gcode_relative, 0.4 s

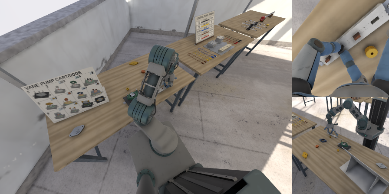R 468 -283 35, 0 -1 -100, 97 23 0, 6, tips 0 -12 157, 124 0 138, 0 13 157, -124 0 138. Base. Camera 5 134 718, 51 -23 -83, -41 -91 0

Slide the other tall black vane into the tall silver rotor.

G91 G1 X0.0 Y0.0 Z0.0 A0.0 B0.0 C0.0 S0.0
M100 (thumb) 0.0 2.6 -1.5
M100 (middle) 0.0 -4.6 -2.3
